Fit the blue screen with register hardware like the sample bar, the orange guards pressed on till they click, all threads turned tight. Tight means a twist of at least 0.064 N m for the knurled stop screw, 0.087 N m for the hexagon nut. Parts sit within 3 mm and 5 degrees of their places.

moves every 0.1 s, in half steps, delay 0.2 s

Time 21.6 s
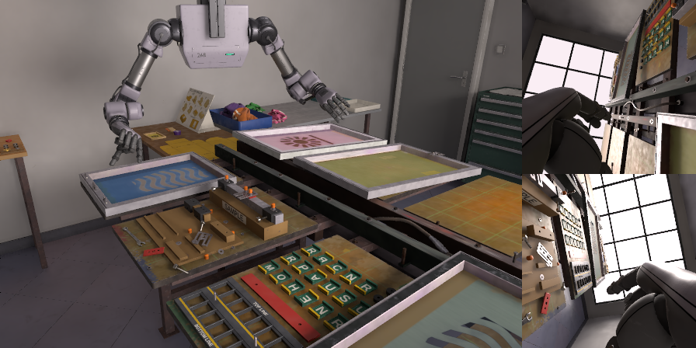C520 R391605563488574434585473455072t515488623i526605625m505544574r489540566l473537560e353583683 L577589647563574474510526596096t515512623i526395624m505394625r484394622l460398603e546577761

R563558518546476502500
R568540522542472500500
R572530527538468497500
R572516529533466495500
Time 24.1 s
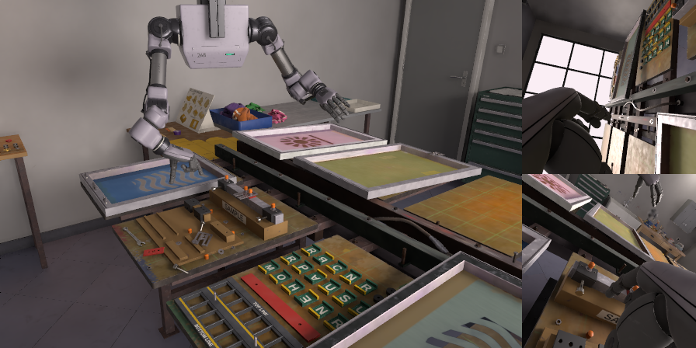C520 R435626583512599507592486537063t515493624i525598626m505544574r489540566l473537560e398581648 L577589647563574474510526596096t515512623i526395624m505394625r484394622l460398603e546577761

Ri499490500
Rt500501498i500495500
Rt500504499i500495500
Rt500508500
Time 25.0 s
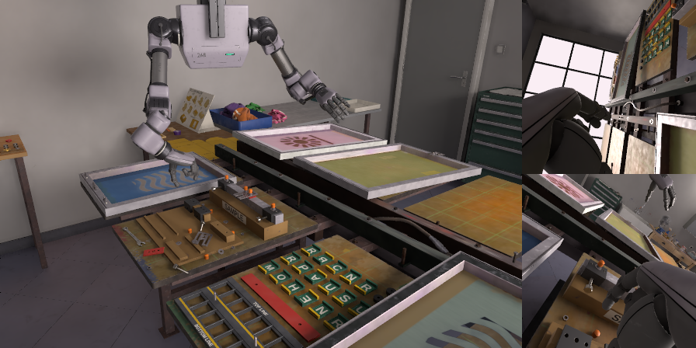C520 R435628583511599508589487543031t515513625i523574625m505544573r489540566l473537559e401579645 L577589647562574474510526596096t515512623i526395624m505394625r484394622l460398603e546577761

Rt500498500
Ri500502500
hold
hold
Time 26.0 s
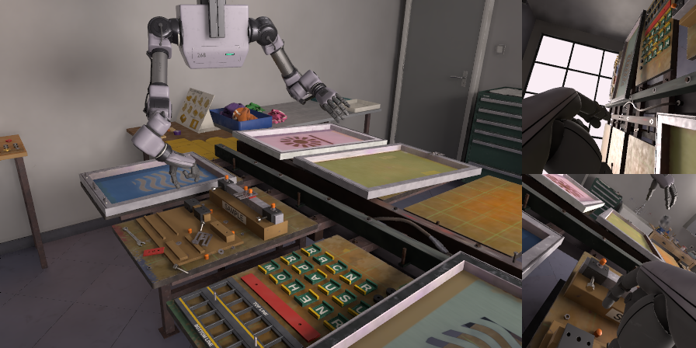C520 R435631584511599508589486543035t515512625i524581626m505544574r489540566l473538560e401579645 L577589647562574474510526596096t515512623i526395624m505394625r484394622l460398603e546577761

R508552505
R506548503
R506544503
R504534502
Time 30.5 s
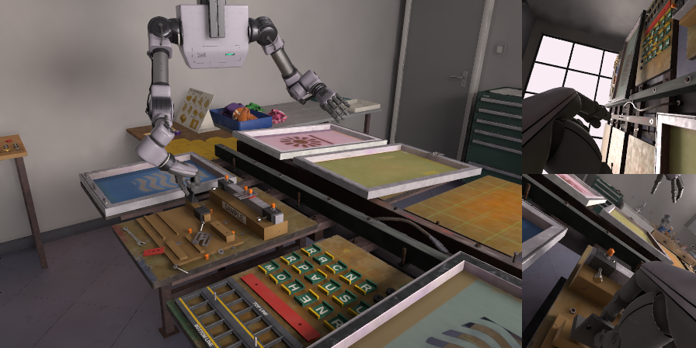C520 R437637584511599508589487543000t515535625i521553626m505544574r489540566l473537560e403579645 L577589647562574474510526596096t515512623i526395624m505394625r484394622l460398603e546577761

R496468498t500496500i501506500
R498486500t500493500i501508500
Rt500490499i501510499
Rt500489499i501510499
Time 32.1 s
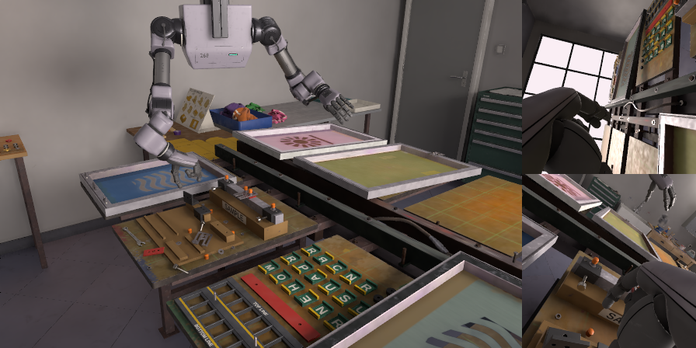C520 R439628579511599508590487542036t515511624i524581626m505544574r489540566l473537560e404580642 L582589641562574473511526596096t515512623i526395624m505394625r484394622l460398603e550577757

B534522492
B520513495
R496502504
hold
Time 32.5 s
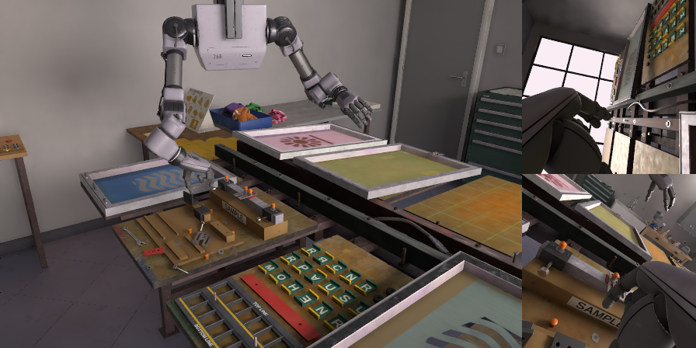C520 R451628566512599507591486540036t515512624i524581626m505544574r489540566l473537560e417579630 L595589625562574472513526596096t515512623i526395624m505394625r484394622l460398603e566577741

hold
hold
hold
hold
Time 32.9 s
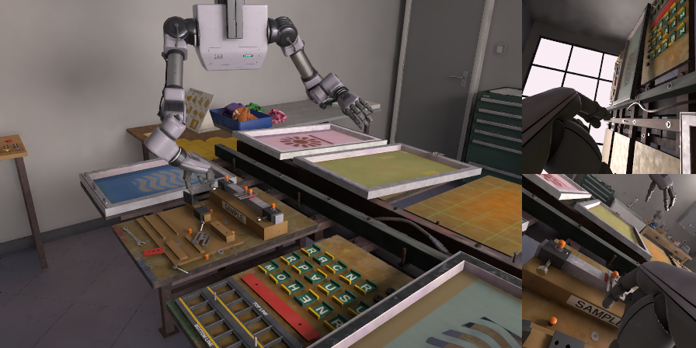C520 R450628566511599507591487539036t515512624i524581626m505544574r489540566l473537560e418579629 L594589624561574472514526596096t515512623i526395624m505394625r484394622l460398603e568577740

R490500501500498500500
R482498502500496500500
R478500502500496500500
R482500500500496500500
R490502501
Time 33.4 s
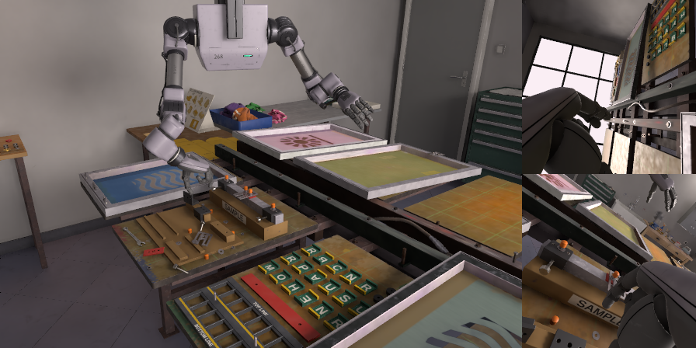C520 R449628567511599507590487541036t515512624i524581626m505544574r489540566l473537560e417579629 L594589624561574472514526596096t515512623i526395624m505394625r484394622l460398603e568577740

hold
hold
hold
R502516500
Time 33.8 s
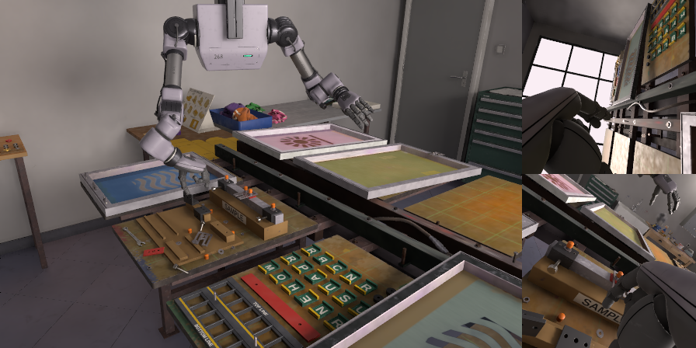C520 R446628567511599508590487542036t515512624i524581626m505544574r489540566l473537560e416579629 L594589624561574472514526596096t515512623i526395624m505394625r484394622l460398603e568577740

R506534503
R508550505
R508552505
R506556505500498500500
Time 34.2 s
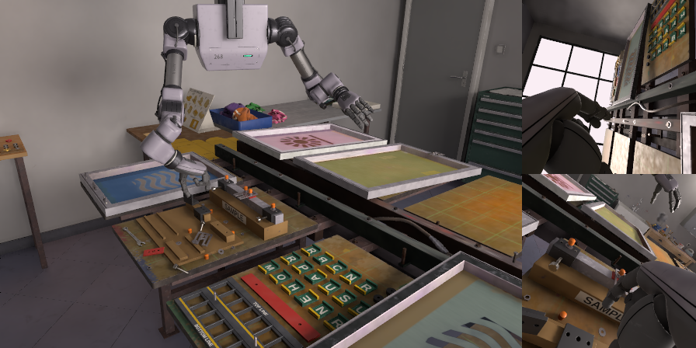C520 R447631567511599508590486542036t515512624i524581626m505544574r489540566l473537560e417579629 L594589624561574472514526596096t515512623i526395624m505394625r484394622l460398603e568577740

R508554505
R508548505
R506542505
R504532502
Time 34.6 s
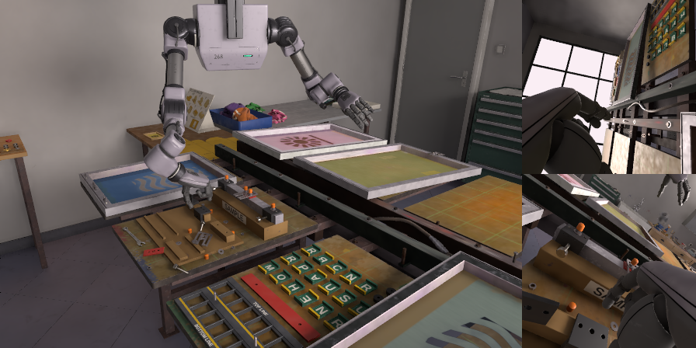C520 R448643568512599508589486543036t515512624i524581626m505544574r489540566l473537560e419578627 L594589624561574472514526596096t515512623i526395624m505394625r484394622l460398603e568577740

R502524500
R502512500
hold
hold
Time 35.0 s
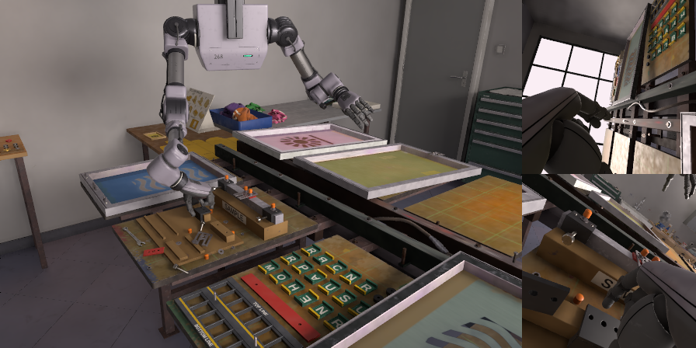C520 R449650569511599508589486543036t515512624i524581626m505544574r489540566l473537560e421576625 L594589624561574472514526596096t515512623i526395624m505394625r484394622l460398603e568577740

hold
Rt500501500i500498500
Rt500505500i499495500
hold
Ri499495500
Rt500504500i499495500
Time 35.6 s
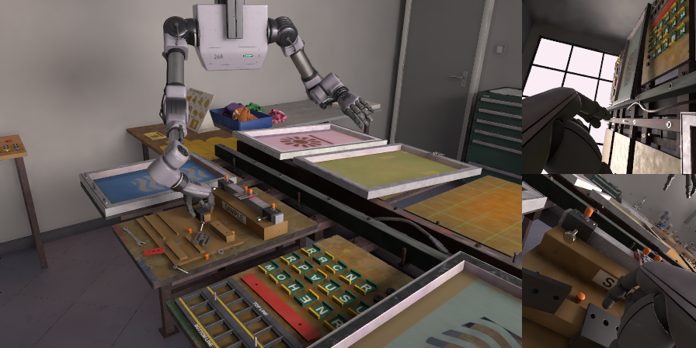C520 R449650569511599508589486543034t515513624i523579626m505544574r489540566l473537560e422576625 L594589624561574472514526596096t515512623i526395624m505394625r484394622l460398603e568577740

Ri499494500
Rt500504500i499494500
Rt500504500i500497500
Ri500496499
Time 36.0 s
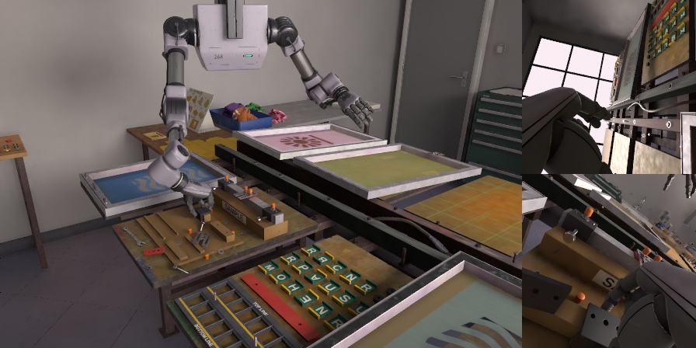C520 R449650569511599508589486543026t515517624i523573626m505544574r489540566l473537560e422576625 L594589624561574472514526596096t515512623i526395624m505394625r484394622l460398603e568577740

Rt501508499i499492498m500500497r500500497l500500498
Rt501508499i499491498
R498492498t501510498i499490498m500500497r500500497l500500497
R498482498i499491498m500500497r500500497
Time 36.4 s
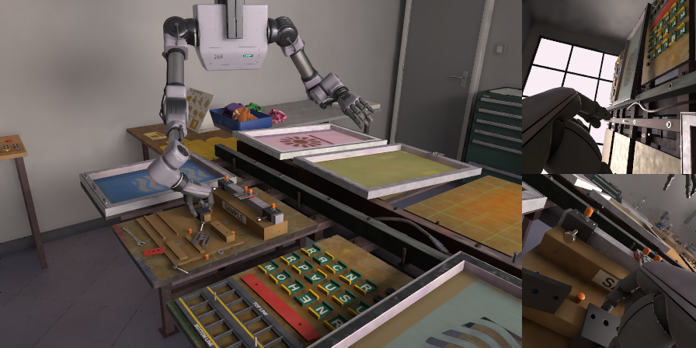C520 R449650569511599508589486543024t514518625i523571626m505544574r489540565l473537559e422576625 L594589624561574472514526596096t515512623i526395624m505394625r484394622l460398603e568577740

R496470498m500500497r500500497l500500498
R496462500i499495499m500500497l500500498
R498454498m500500497r500501497l500500498
R500456500t502510499i500495499m500500497l500500498
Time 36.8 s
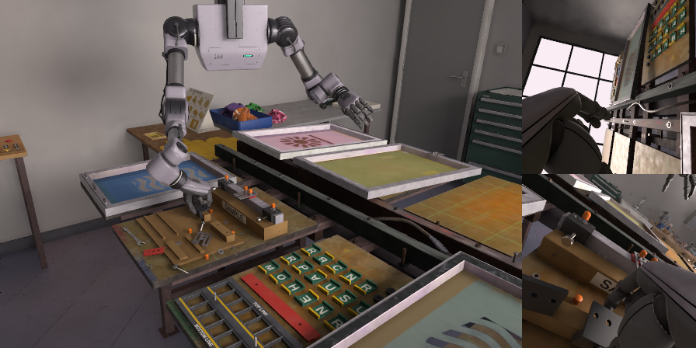C520 R449647568511599508589487543021t514519624i522567625m505544569r489540561l473537556e421577626 L594589624561574472514526596096t515512623i526395624m505394625r484394622l460398603e568577740

R500472500t501505500i500495499m500500497r500501497l500501498
R498490500t500503500m500500497r500501498l500501498
Rt499497502i500503502m500500508r500499508l500500506
Rt499499501i500502502
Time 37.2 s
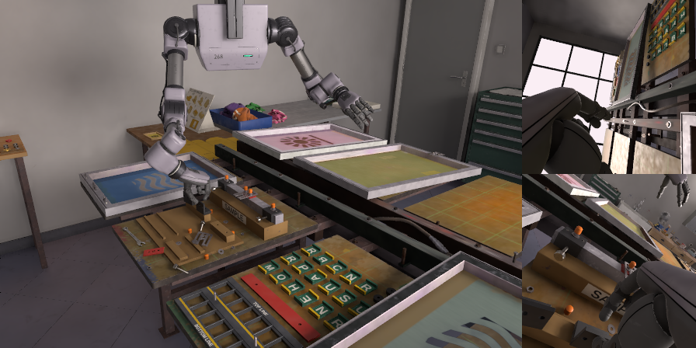C520 R448639568511599508589487543008t516529623i522561624m505544566r488541558l473538554e419579629 L594589624561574472514526596096t515512623i526395624m505394625r484394622l460398603e568577740

Rt499501501i500500502
Rt500505500i500496500
Rt500505500i500495500m500500501
Rt500505500i499494500
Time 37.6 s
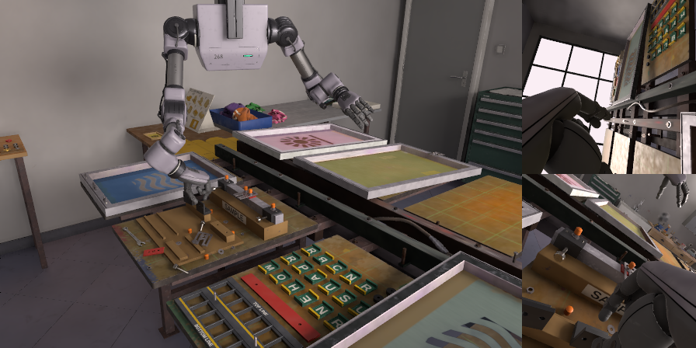C520 R448639568511599508589486543009t515528624i522561626m505544573r489540565l473538559e419579629 L594589624561574472514526596096t515512623i526395624m505394625r484394622l460398603e568577740

Rt500504500
Rt500504500i500494500
Rt500504500i500495499
Rt500504500
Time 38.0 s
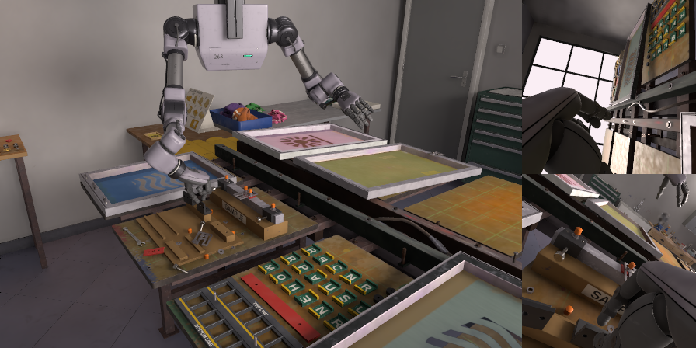C520 R448639568511599508589486543000t515534624i521555626m505544574r489540566l473538560e419579628 L594589624561574472514526596096t515512623i526395624m505394625r484394622l460398603e568577740

R500496500t500501500i501505499
R498484498t500496500i501510499
R494472497t500491499i501515498
R492462495t500489500i501512500
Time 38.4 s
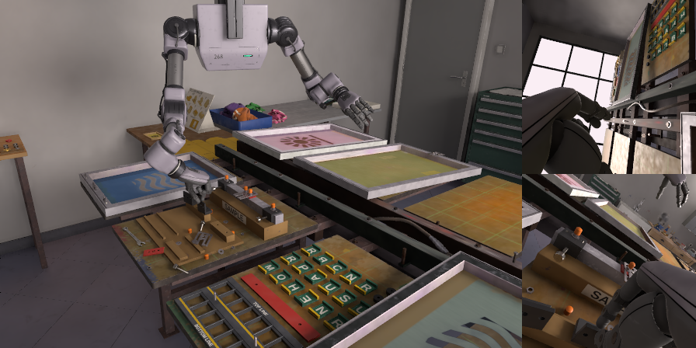C520 R448638568511599508589486543000t515536625i521553626m505544574r489540566l473538560e419579629 L594589624561574472514526596096t515512623i526395624m505394625r484394622l460398603e568577740

R492458495t500489500i501510501
R494464495t500489500i501509501
R496474498t500489500i501510501
Rt500489500i501510500
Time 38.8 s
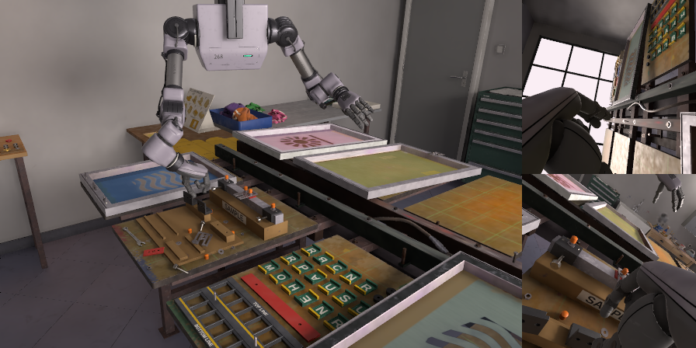C520 R447631567511599508589486543014t515526624i522568625m505544574r489540566l473538560e417579629 L594589624561574472514526596096t515512623i526395624m505394625r484394622l460398603e568577740

Rt500492500
R500500500
hold
R496500502500506500500
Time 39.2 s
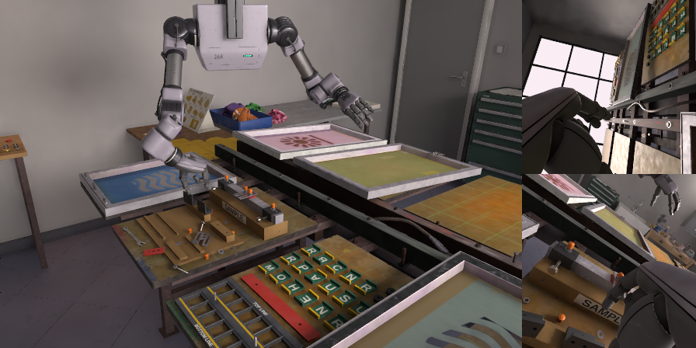C520 R447628567511599508589486543033t515514624i523579625m505544574r489540566l473538560e416579629 L594589624561574472514526596096t515512623i526395624m505394625r484394622l460398603e568577740

R486498505500518502500t500496500i500504500
R473496512500534504500t500493500i501507500
R462492517501552506500
R452492522501566506500
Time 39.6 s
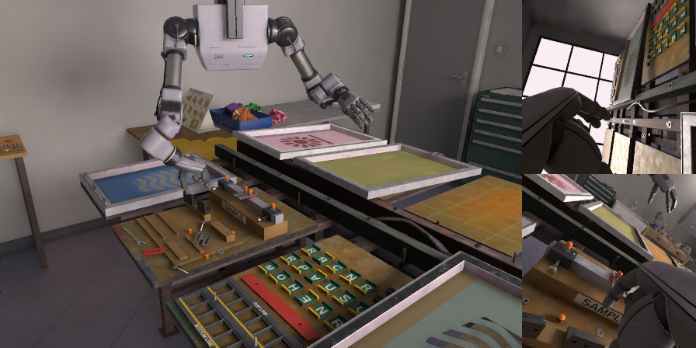C520 R445628567511599507592487538036t515511624i524581625m505544574r489540566l473538560e414581631 L595589624561574472514526596096t515512623i526395624m505394625r484394622l460398603e568577740

R448490523501572506500
R444488525501576506500
R445488525501576506500
R444490525501578508500
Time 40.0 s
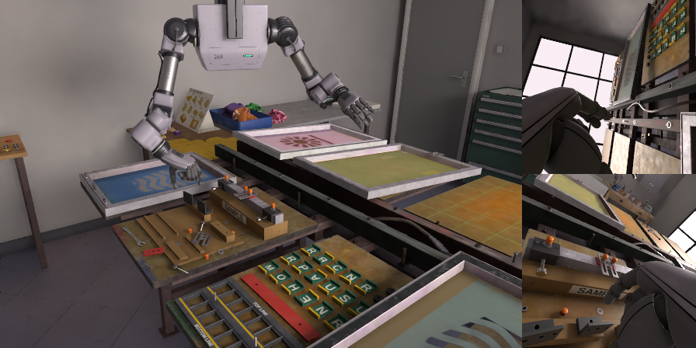C520 R436626571508600504600492496045t515505624i524587625m505544574r489540566l473538560e399587646 L594589624561574472514526596096t515512623i526395624m505394625r484394622l460398603e568577740

R445490525499578508500
R446488523499578508500
R445488525501578508500
R446488523501578508500
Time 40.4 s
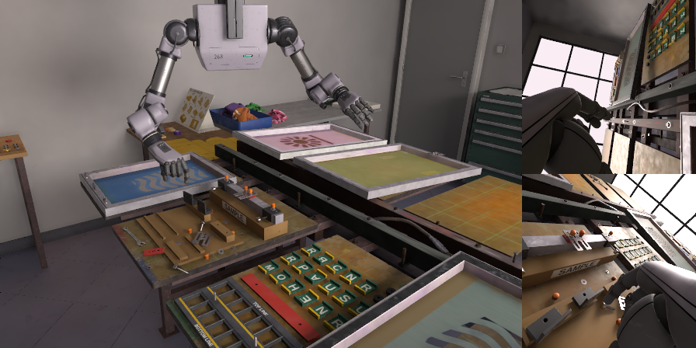C520 R425624576504600501583497444045t515505624i524587625m505544574r489540566l473538560e386589665 L594589624561574472514526596096t515512623i526395624m505394625r484394622l460398603e568577740

R446490523501578508500
R444492523501578508500
R444492523503578510500
R444492523503580510500
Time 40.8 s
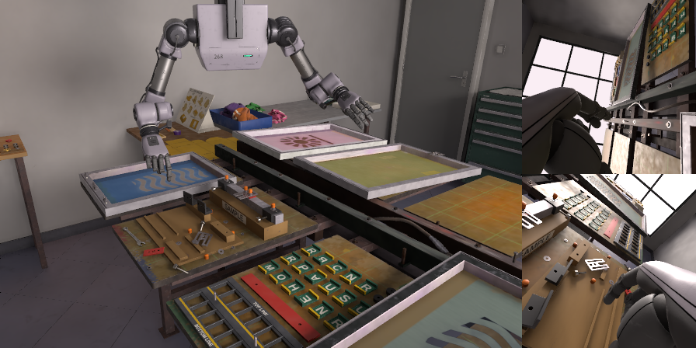C520 R413621581499600500541500409045t515505624i524587625m505544574r489540566l473538560e383589679 L594589624561574472514526596096t515512623i526395624m505394625r484394622l460398603e568577740

R444490523503580510500
R444490521503578510500
R444490521503578510500
R444492521503578510500
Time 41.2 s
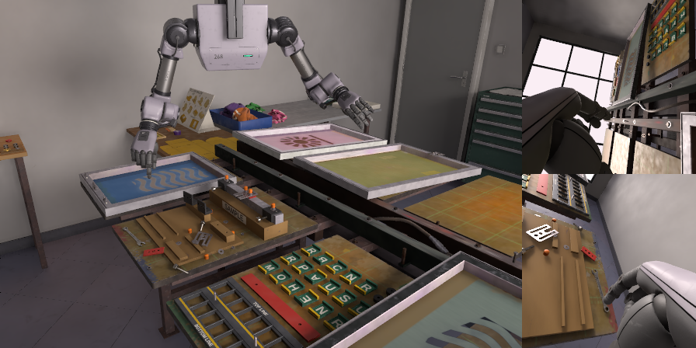C520 R402618586495600503487502401045t515505624i524587625m505544574r489540566l473538560e390592685 L595589624561574472514526596096t515512623i526395624m505394625r484394622l460398603e568577740

R444492523503580510500
R446492521503578508500
R450492520503572508500
R458498516503560508500
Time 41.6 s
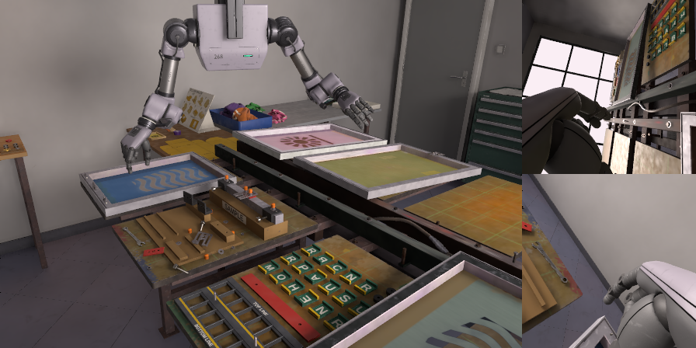C520 R390616590492599507437501422045t515505624i524587625m505544574r489540566l473538560e395593683 L594589624561574472514526596096t515512623i526395624m505394625r484394622l460398603e568577740

R473514512504538504500
R487524507504518502500
R496518504
R500508500
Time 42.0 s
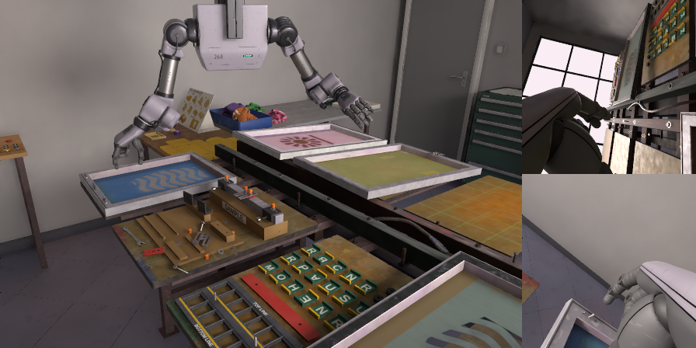C520 R381616594492599511411498454045t515505624i524587625m505544574r489540566l473538560e395593677 L594589624561574472514526596096t515512623i526395624m505394625r484394622l460398603e568577740

hold
hold
B501501500
B506508500
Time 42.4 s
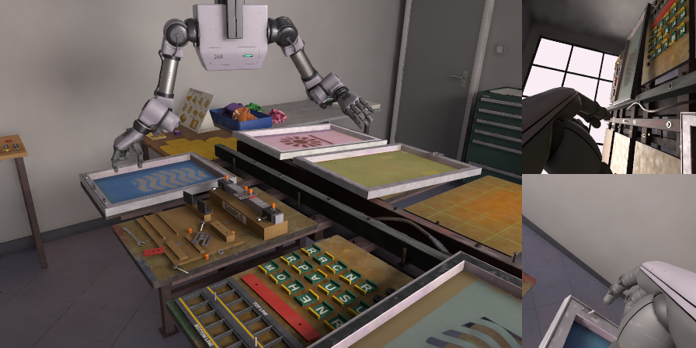C520 R381618594491599513410498456045t515505624i524587625m505544574r489540566l473538560e395593677 L594589624561574472514526596096t515512623i526395624m505394625r484394622l460398603e568577740

B514520500
B523532500
B531542500
B536549500
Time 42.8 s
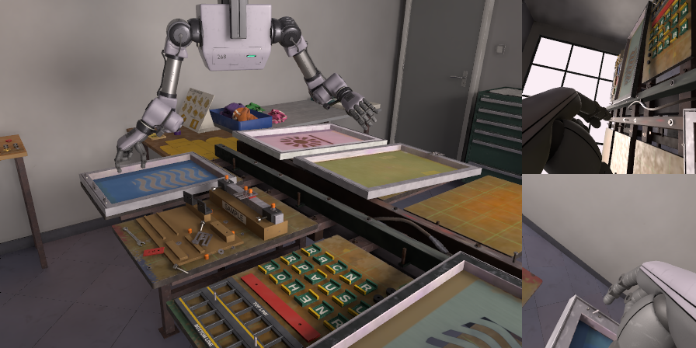C520 R386618592491599513410498456045t515505624i524587625m505544574r489540566l473538560e399593675 L600589622561574472514526596096t515512623i526395624m505394625r484394622l460398603e572577738

B537550500
B536549500
B531543500
B524534501
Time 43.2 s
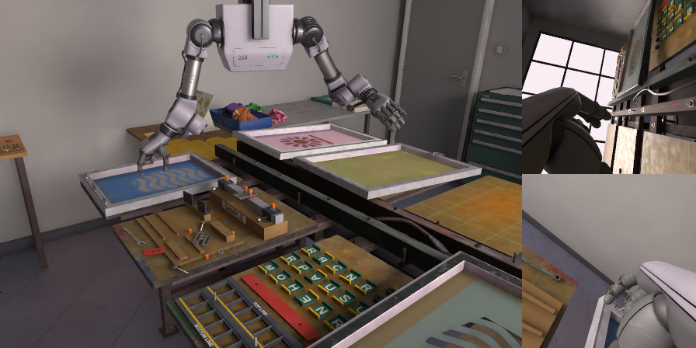C520 R409618583491599513410498456045t515505624i524587625m505544574r489540566l473538560e420593666 L623589613561574472514526596096t515512623i526395624m505394625r484394622l460398603e593577729

B516523501
hold
hold
hold
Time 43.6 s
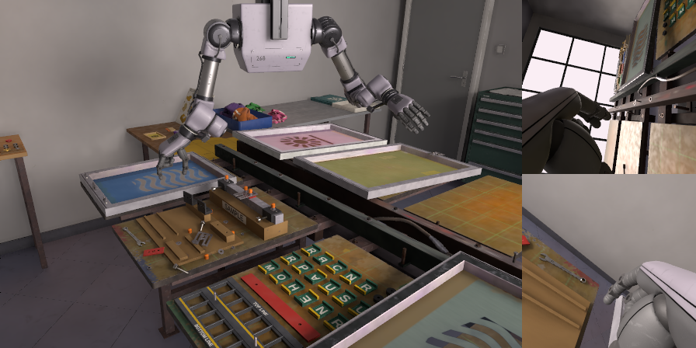C520 R425618576491599513410498456045t515505624i524587625m505544574r489540566l473538560e438593659 L638589607562574472513526596096t515512623i526395624m505394625r484394622l460398603e610577722

R500506500499490492500 B501501500
R500512500498476482500
R496518502498462474500
R494522501497454466500
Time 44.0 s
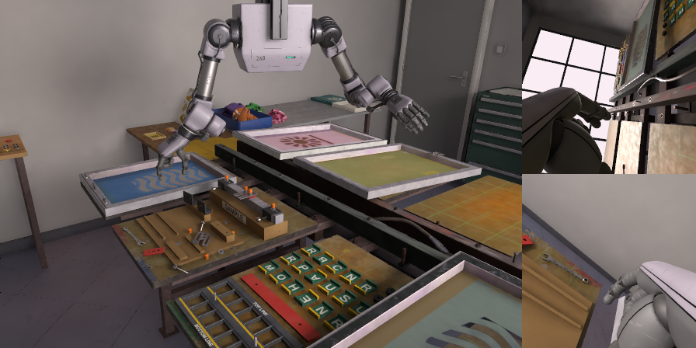C520 R424619577494599512412501452045t515505624i524587625m505544574r489540566l473538560e436593660 L637589607561574472513526596096t515512623i526395624m505394625r484394622l460398603e610577722

R496526500496446459500
R498528500496442455500
R500530500496440453500
R500530500496440451500
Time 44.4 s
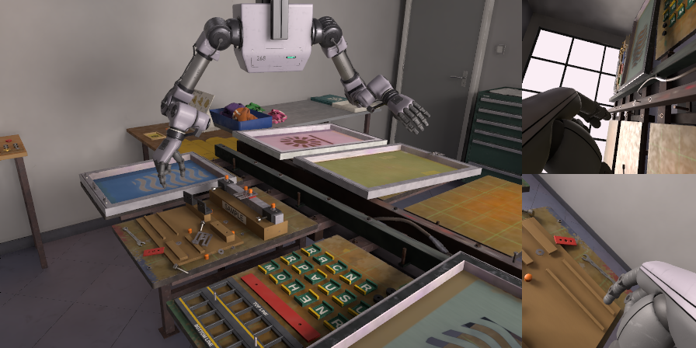C520 R424624576514598512436518425045t515505624i524587625m505544574r489540566l473538560e411581667 L638589607561574472513526596096t515512623i526395624m505394625r484394622l460398603e611577722

R500530500496442451500
R498528498496444453500
R496528496496448457500
R495524493495452461500
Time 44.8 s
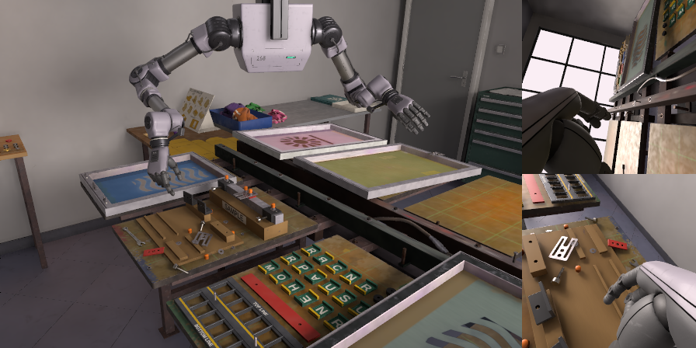C520 R425630577538590522480531407045t515505624i524587625m505544574r489540566l473538560e385553664 L637589607561574472513526596096t515512623i526395624m505394625r484394622l460398603e611577722

R495526493495450461500
R499528492496446457500
R505528492494444455500
R509526495494446457500
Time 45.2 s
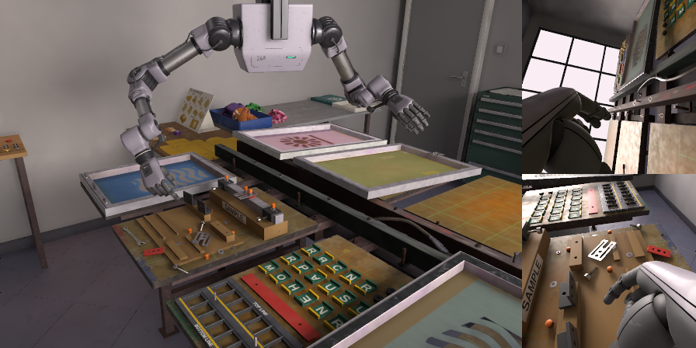C520 R424636577551578536523528407045t515505624i524587625m505544574r489540566l473538560e385553656 L637589607561574472513526596096t515512623i526395624m505394625r484394622l460398603e611577722

R506522497495454465500
R506518499498466476500
R504512500499478486500
hold
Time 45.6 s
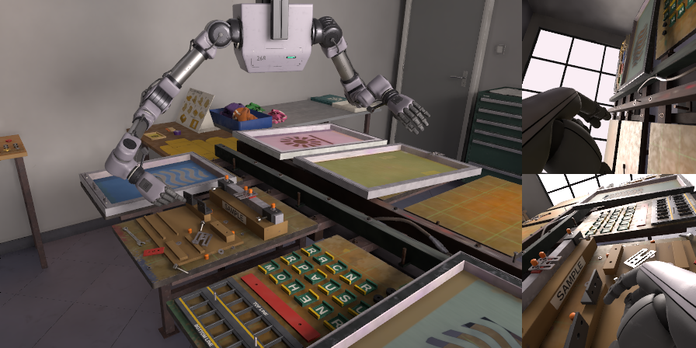C520 R426640576556564552559513420045t515505624i524587625m505544574r489540566l473538560e401569640 L638589607562574472513526596096t515512623i526395624m505394625r484394622l460398603e611577722

hold
hold
hold
R509512511
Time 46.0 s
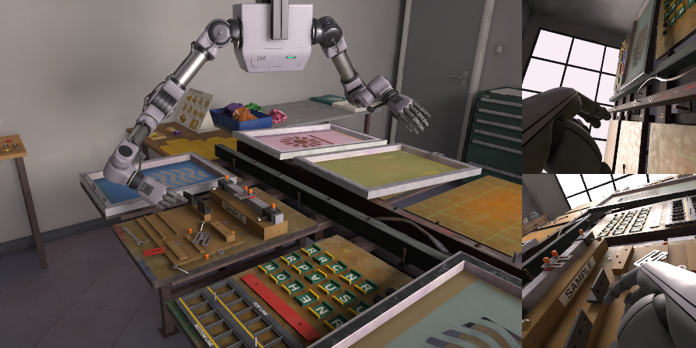C520 R426641577555562556565511424045t515505624i524587625m505544574r489540566l473538560e407571632 L638589607561574472513526596096t515512623i526395624m505394625r484394622l460398603e611577722

R520526524502502500500
R527532531502504500500
R526530526
R520524522
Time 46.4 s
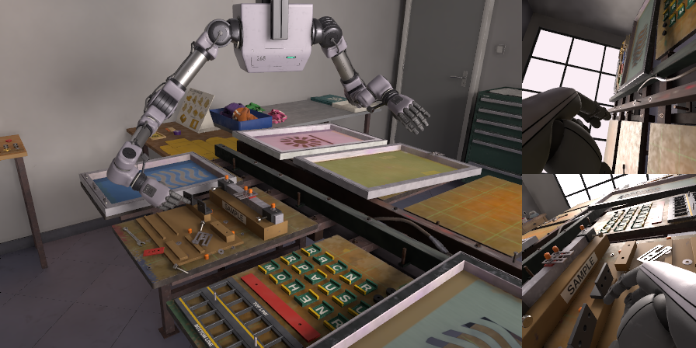C520 R429644580556561556564511424045t515505624i524587625m505544574r489540566l473538560e407572635 L638589607561574472513526596096t515512623i526395624m505394625r484394622l460398603e611577722

R515516515
R507508507
hold
R500502502
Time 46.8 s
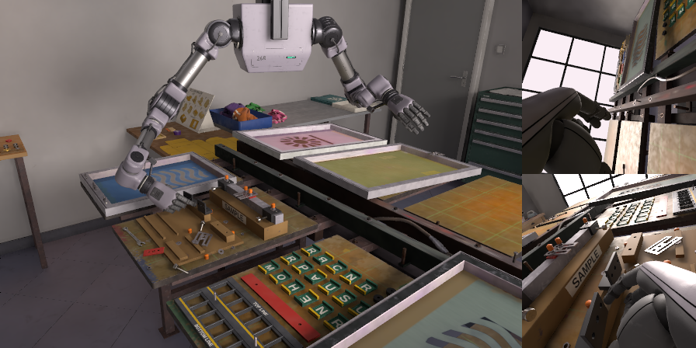C520 R433649584556561555563512423045t515505624i524587625m505544574r489540566l473538560e408575639 L638589607561574472513526596096t515512623i526395624m505394625r484394622l460398603e611577722

hold
Rt500502500i500497500
Rt500505500i499494500
Rt500505500
Ri499494500
Rt500503500i499494500
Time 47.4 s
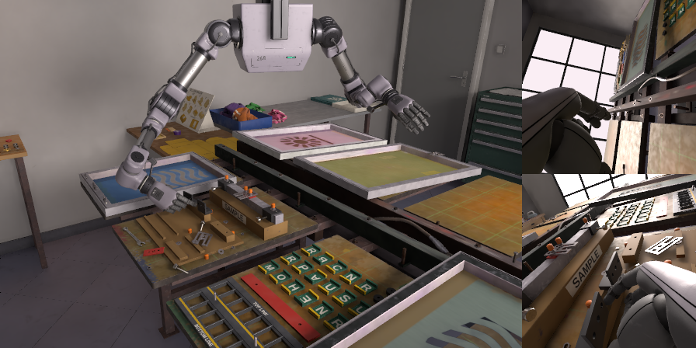C520 R433649584556561555563511423041t515508624i524585625m505544574r489540566l473538560e408575640 L638589607561574472513526596096t515512623i526395624m505394625r484394622l460398603e611577722

hold
Rt500502500i499495500
Rt500503500i499495500
hold
Rt500503500i500495500
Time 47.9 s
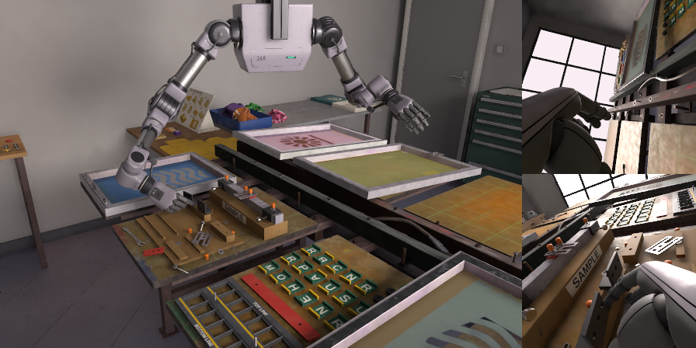C520 R433649584556561555563511423035t515512624i524581625m505544574r489540566l473538560e408575640 L638589607561574472513526596096t515512623i526395624m505394625r484394622l460398603e611577722

Rt500503500
Rt500499500i500499500
Rt500503500i499496500m500500499r500500499l500500499
Rt500508499i499491499m500500497r500500497l500500497
R500500502
R500494502t501509499i499490499m500500497r500500497
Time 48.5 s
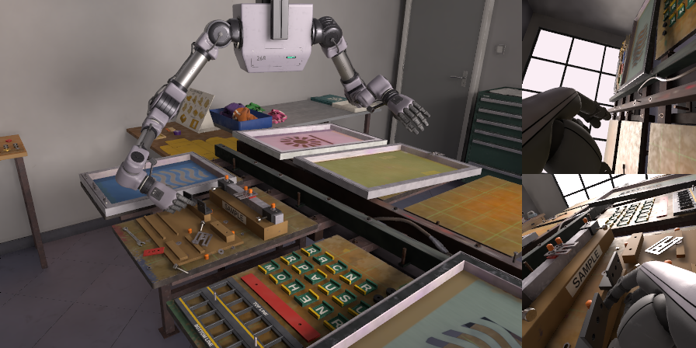C520 R433649584556561555563511423033t515513624i523578626m505544574r489540566l473538560e408575640 L638589607561574472513526596096t515512623i526395624m505394625r484394622l460398603e611577722

R500488500m500500497r500500497l500500498
R500482498m500500497l500500498
R500480500m500500497r500500497l500500498
R498478500m500500497r500501497l500500498
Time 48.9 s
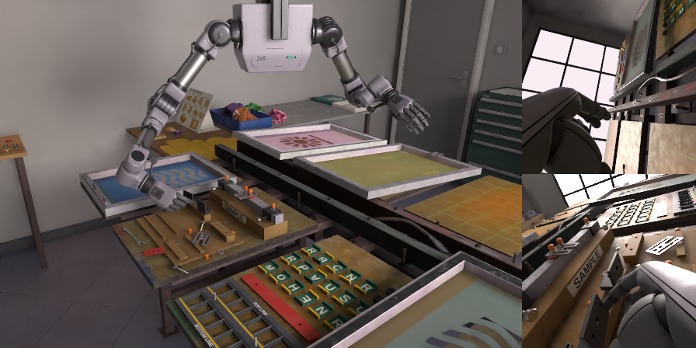C520 R433648584556562555563511423030t514515624i523577626m505544570r489540562l473538556e407574641 L638589607561574472513526596096t515512623i526395624m505394625r484394622l460398603e611577722

R498476500
R500482500m500500497r500501497l500501498
hold
hold
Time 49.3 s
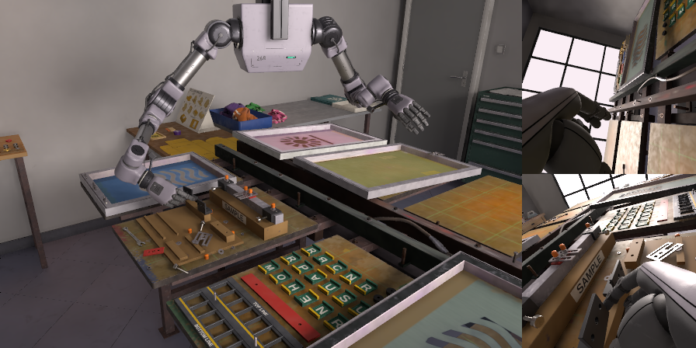C520 R433643584556562555563512423030t514515624i523577626m505544566r488541558l473538554e403572643 L638589607561574472513526596096t515512623i526395624m505394625r484394622l460398603e611577722

R500500498t502509499m500501498r500501499l500501498
R498500498498500502500
R500498500491502511500
R500496504484504521500
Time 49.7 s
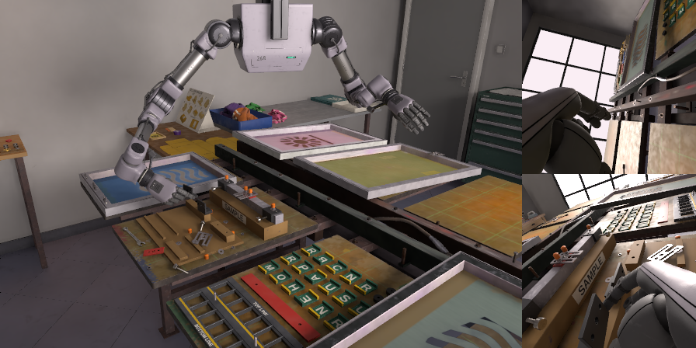C520 R433642584556562555563512423030t514515624i523577626m505544564r488542556l473539552e403572643 L638589607561574472513526596096t515512623i526395624m505394625r484394622l460398603e611577722

R501492508475504532500
R503490506466506541500
R505490507462506545500
R507492509462506545500
